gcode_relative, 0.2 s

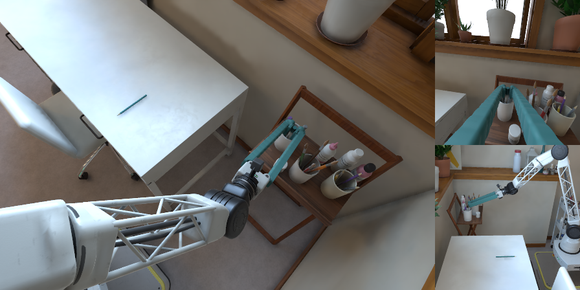R 1014 -206 159, 93 8 -35, 8 -100 -3, 12. Camera 536 -279 873, 33 27 -91, 70 -71 5

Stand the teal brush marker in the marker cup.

G91 G1 X-1.3 Y-1.2 Z-14.5 A0.1 B-0.5 C0.2 S0.0
